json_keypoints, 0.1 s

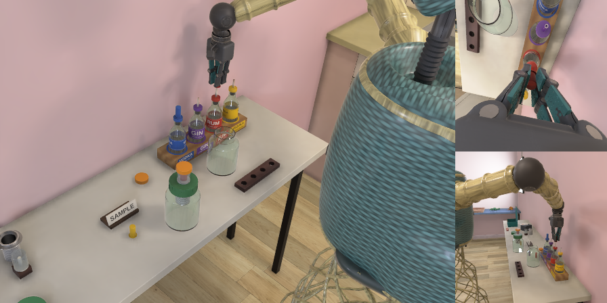R 716 -316 253, 0 0 -100, 98 -20 0, 13. Base. Camera -40 1032 1197, 35 -69 -63, -85 -51 8
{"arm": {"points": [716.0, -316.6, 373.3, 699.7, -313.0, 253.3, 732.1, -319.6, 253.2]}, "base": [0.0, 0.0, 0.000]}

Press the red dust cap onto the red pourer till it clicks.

{"arm": {"points": [715.8, -315.9, 372.8, 705.9, -313.5, 252.8, 725.5, -317.5, 252.8]}}
